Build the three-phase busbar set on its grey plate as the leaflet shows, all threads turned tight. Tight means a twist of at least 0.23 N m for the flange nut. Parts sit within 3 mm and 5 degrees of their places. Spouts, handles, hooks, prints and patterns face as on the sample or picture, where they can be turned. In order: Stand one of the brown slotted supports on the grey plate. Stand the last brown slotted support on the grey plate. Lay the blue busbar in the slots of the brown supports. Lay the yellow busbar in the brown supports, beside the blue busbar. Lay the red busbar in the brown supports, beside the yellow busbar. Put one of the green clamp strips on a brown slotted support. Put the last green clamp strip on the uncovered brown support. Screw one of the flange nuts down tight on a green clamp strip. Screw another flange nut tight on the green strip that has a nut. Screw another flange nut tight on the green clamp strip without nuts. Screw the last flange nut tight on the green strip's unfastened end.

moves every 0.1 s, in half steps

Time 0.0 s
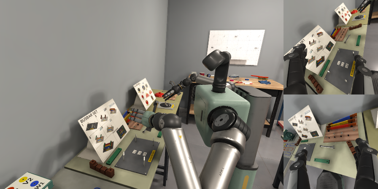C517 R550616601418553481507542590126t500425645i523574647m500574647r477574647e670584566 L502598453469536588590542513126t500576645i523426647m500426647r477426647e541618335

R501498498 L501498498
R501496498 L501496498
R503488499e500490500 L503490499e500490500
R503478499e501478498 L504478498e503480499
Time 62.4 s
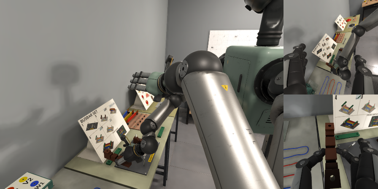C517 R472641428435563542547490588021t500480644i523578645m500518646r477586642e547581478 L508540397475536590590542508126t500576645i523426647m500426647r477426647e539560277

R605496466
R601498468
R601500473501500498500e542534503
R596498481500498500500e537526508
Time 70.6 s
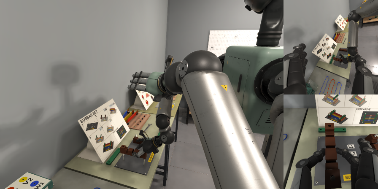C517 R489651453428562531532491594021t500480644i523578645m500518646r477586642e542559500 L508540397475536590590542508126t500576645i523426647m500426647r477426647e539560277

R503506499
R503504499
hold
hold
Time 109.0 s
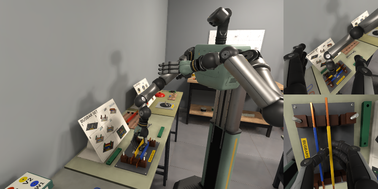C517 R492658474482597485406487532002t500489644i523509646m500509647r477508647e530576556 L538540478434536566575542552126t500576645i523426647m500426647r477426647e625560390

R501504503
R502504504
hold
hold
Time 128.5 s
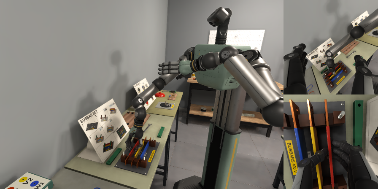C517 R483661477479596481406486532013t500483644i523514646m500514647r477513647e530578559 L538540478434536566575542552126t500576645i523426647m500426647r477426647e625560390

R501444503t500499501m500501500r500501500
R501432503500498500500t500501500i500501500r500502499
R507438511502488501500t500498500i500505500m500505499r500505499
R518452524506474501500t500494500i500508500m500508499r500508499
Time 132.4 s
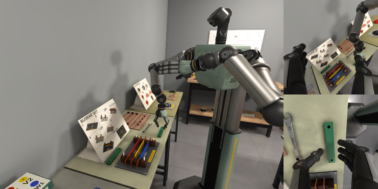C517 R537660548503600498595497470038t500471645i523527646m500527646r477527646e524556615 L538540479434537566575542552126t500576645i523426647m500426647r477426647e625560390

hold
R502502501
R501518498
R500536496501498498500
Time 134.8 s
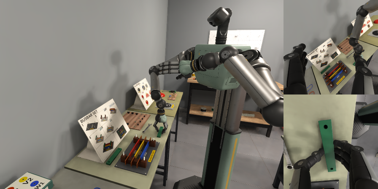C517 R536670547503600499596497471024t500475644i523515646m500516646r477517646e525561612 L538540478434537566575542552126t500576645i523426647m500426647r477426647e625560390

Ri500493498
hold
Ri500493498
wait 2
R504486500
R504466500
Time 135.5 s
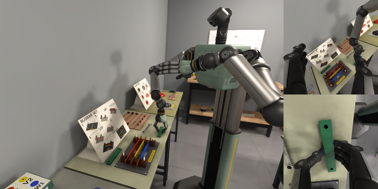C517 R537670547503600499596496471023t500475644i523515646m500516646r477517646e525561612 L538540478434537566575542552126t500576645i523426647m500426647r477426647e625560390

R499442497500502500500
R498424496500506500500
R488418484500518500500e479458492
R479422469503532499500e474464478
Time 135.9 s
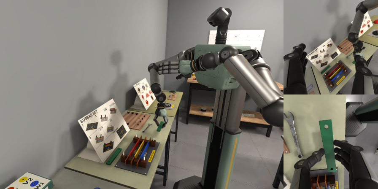C517 R535655546503600498594496465023t500475644i523515646m500516646r477517646e522554613 L538540479434537566574542552126t500576645i523426647m500426647r477426647e625560390

R467438453503546499500e469468457
R457454443502560501500e467468444
R448472433502570501500e467468433
R447484428503576499500e473480427
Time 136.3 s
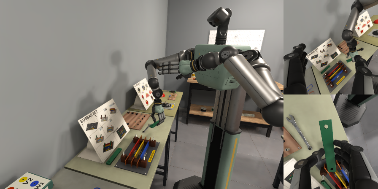C517 R526645534503600498571497429023t500475644i523515646m500516646r477517646e516547602 L538540478434537566575542552126t500576645i523426647m500426647r477426647e625560390

R447494428502576501500e483498430
R447498428502578501500e487504430
R447502428502578501500e487494426
R446502430501578503500e491496428
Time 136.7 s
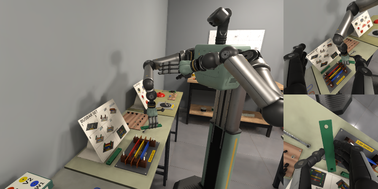C517 R514644518502600498520498402023t500475644i523515646m500516646r477517646e512546587 L538540478434537566575542552126t500576645i523426647m500426647r477426647e625560390

R452506435499572502500e497508436
R458508444500562500500
R467512458500548500500
R476516470499534502500
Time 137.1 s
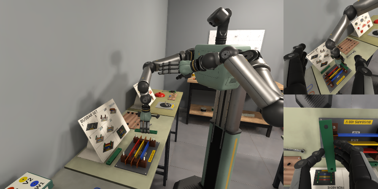C517 R504646505502600497474498403023t500475644i523515646m500516646r477517646e512548574 L538540478434537566574542552126t500576645i523426647m500426647r477426647e625560390

R490518485499520502500
R498514496499508502500
R499508502
hold
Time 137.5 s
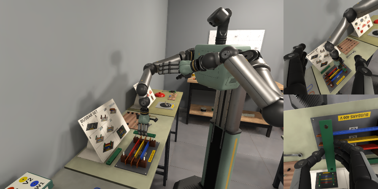C517 R503649502501600497465497406023t500475644i523515646m500516646r477517646e513551572 L538540478434536566574542552126t500576645i523426647m500426647r477426647e625560390

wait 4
R502498504
hold
R502498504
hold
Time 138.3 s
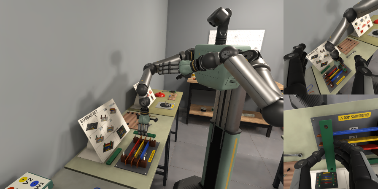C517 R503650503501600497465497406023t500475644i523515646m500516646r477517646e513551572 L538540478434536566575542552126t500576645i523426647m500426647r477426647e625560390

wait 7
R501500503
R503504502497500501500
R503508502
R502510504
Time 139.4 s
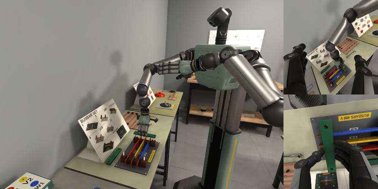C517 R503651503500600496465496406023t500475644i523515646m500516646r477517646e513551573 L538540478434536566575542552126t500576645i523426647m500426647r477426647e625560390

R501508503
R502508501
R502506501
R501506503
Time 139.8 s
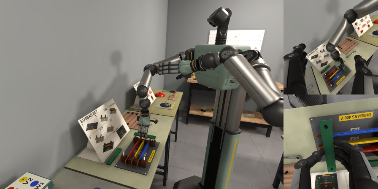C517 R503653503500600496465496406023t500475644i523515646m500516646r477517646e514553572 L538540478434536566575542552126t500576645i523426647m500426647r477426647e625560390

R501506503i500491497r500494498
hold
hold
R502500501
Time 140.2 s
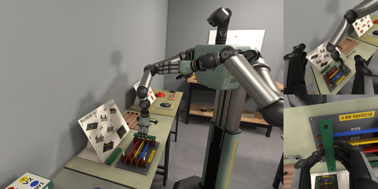C517 R503654503500600496465496406023t500475644i523515646m500516646r477517646e514553572 L538540478434536566575542552126t500576645i523426647m500426647r477426647e625560390

R502510501
R501522503
R501520503
R501512503t500511497i500494498m500494499r500495499
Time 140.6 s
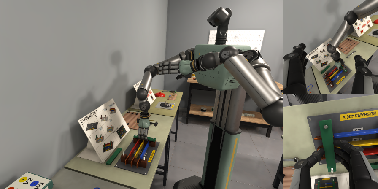C517 R503658503501600496465496406023t500475644i523515646m500516646r477517646e515555571 L538540478434536566575542552126t500576645i523426647m500426647r477426647e625560390

Rt500504499i500498499m500498499r500498499
R502498501t500499500i500501500m500501500r500501500
hold
Rt500499500i500501500m500501500r500501500
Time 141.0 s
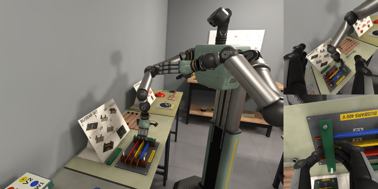C517 R503658503500600496465496406026t500474645i523517647m500518647r477518646e515555571 L538540478434536566574542552126t500576645i523426647m500426647r477426647e625560390

Ri500501500m500501500r500501500
Rt500497500i500503500m500503500r500503500
R501496503t500494500i500507500m500507500r500507500
R501484503t500494500i500510500m500509500r500508500
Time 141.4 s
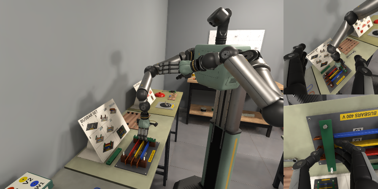C517 R503658503500600496465496406033t500470645i523521647m500522647r477522646e515555571 L538540478434536566575542552126t500576645i523426647m500426647r477426647e625560390

R502468501t500496500i500508500
R502450501t500499500
R502442504t500501500e489466507
R502446504t500503500
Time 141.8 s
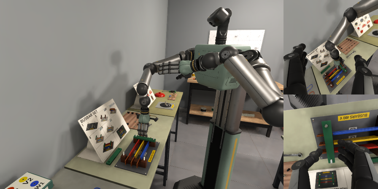C517 R503647503500600496465496406041t500468645i523527647m500527647r477527646e513550573 L538540478434536566575542552126t500576645i523426647m500426647r477426647e625560390

R502458501
R502476501
hold
R501498503
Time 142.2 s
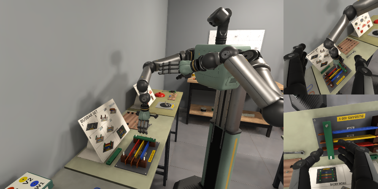C517 R503643503500600496465496406039t500471645i523527647m500527647r477527646e512547574 L538540478434536566575542552126t500576645i523426647m500426647r477426647e625560390

hold
hold
B503504497
B509511492
B516519486
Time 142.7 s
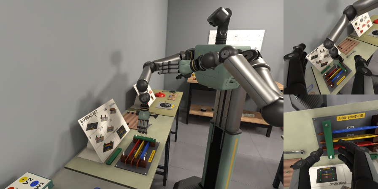C517 R502643503500600495464496407039t500471645i523527647m500527647r477527646e512547573 L537540478435537566575543551126t500576645i523426647m500426647r477426647e622560387

B522526481
B529534476
B534540472
B539545468
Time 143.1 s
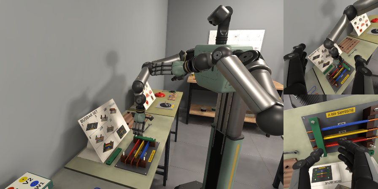C517 R494643494500600496458496409039t500471645i523527647m500527647r477527646e509547564 L527540467439537571578542545126t500576645i523426647m500426647r477426647e606560372

B541548466
B544550463
B544550463
B544550463
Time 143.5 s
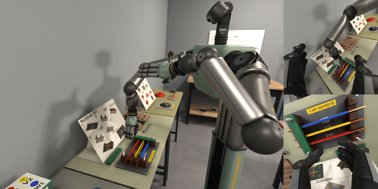C517 R481643483499600496448496415039t500471645i523527647m500527647r477527646e503547551 L511540452447536577583542537126t500576645i523426647m500426647r477426647e579560349

B542548465
B540546466
B536542469
B531536474
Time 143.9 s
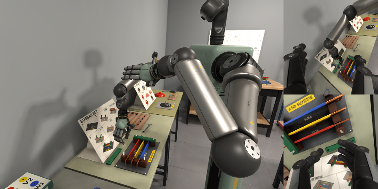C517 R468643473499600496440496420039t500471645i523527647m500527647r477527646e497547539 L494540440456536582586542528126t500576645i523426647m500426647r477426647e552560330

B525530479
B519523484
B512515489
B506507495
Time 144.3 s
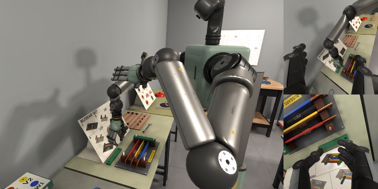C517 R460643469499600496436496423039t500471645i523527647m500527647r477527646e493547534 L485540434460536584588542523126t500576645i523426647m500426647r477426647e537560322

hold
hold
hold
hold
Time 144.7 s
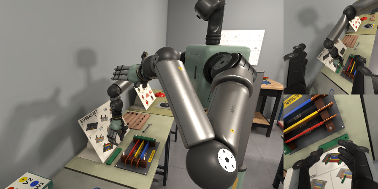C517 R461643470499600496436496424039t500471645i523527647m500527647r477527646e493547533 L486540435460537584587543523126t500576645i523426647m500426647r477426647e537560322

hold
R498504499500514500500i500499500m500499500
R497508501500530500500t500504499i500497499m500497499r500498500
R495514501503544499500t500501500i500499500m500499500r500499500
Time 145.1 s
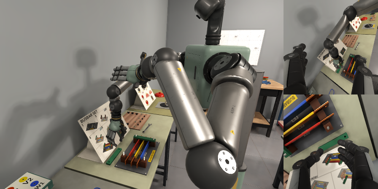C517 R460644469499600496428496431038t500471645i523527647m500527647r477527646e493549533 L485540434460536584588542523126t500576645i523426647m500426647r477426647e537560322

R492516502503554499500t500504500i500498500m500498500r500498500
R488518500502562501500t500500501i500501500m500501500r500500501
R488524500502570501500
R488524497502572501500r500501500
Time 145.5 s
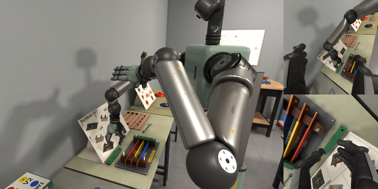C517 R457649469498600498405497470035t500473645i523526646m500526646r477526647e494554529 L485540434460537584588542523126t500576645i523426647m500426647r477426647e537560322

R488526500503570502500t500499500e502520473
R488526500503564502500
R491526499502554501500
R495526501501542503500
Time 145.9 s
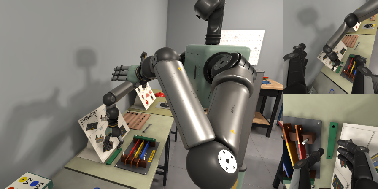C517 R454655469498600501402497518037t500472645i523527646m500527646r477527646e495558524 L485540434460536584588542523126t500576645i523426647m500426647r477426647e537560322

R497524501501530503500
R499520502500516500500
R501514503500506500500
R502506501
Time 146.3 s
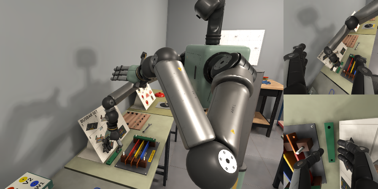C517 R453659469497600502405497532037t500472645i523527646m500527646r477527646e496561522 L485540434460536584588542523126t500576645i523426647m500426647r477426647e537560322

hold
hold
hold
R503518506499500502500
R504538509
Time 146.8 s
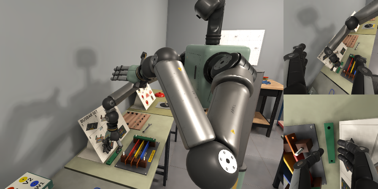C517 R453661469497600501405496532037t500472645i523527646m500527646r477527646e496562522 L485540434460536584588542523126t500576645i523426647m500426647r477426647e537560322

R504546509
R502540504
R502528501499500502500 L503498502
R501518503
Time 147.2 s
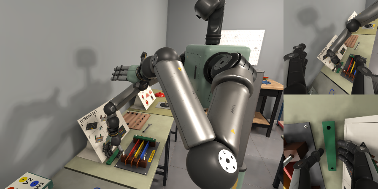C517 R453670469497600501405496532036t500472645i523526646m500526646r477526646e498566520 L485540434460536584588542523126t500576645i523426647m500426647r477426647e537560322

R501508503
R501508503t500504500i500497500m500497500r500497500
Ri500496500m500496500r500496500
Rr500496500
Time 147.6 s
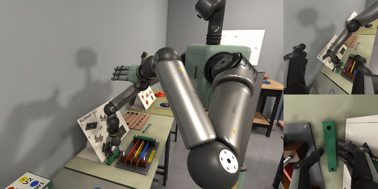C517 R453670469497600501405497532034t500472644i523525646m500525646r477525646e498566520 L485540434460536584588542523126t500576645i523426647m500426647r477426647e537560322

Rt500504500i500496500m500496500r500496500
Ri500496500m500496500r500496500
Ri500496500m500496500r500496500
Ri500496500m500496500r500496500
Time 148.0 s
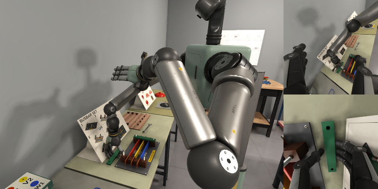C517 R453670469497600500405497532030t500473645i523520646m500520646r477520646e498566520 L485540434460536584588542523126t500576645i523426647m500426647r477426647e537560322

Ri500496500m500496500r500496500
Ri500496500m500496500r500496500
Rt500499500i500496500m500496500r500496500
Ri500496500m500496500r500495500
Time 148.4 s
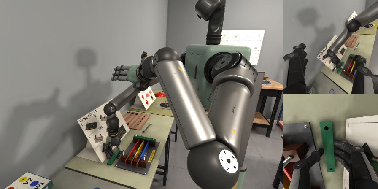C517 R453670469497600500405497532026t500472645i523516646m500516646r477517647e498566520 L485540434460536584588542523126t500576645i523426647m500426647r477426647e537560322

Ri500495500m500496500r500500501
Rt500499500m500495500r500501500
Rt500502500i500499500m500499500r500499500
Rt500509499i500498499m500498499r500495499
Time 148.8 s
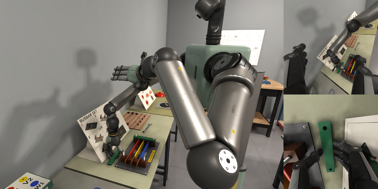C517 R453670470497600501405497532025t500470644i523513647m500513647r477515647e498566520 L485540434460536584588542523126t500576645i523426647m500426647r477426647e537560322

Rt500516496i500495497m500495497r500492497
Rt500517495i500494497m500494497r500492497
Ri500493497m500493497
Rt500516496i500493498
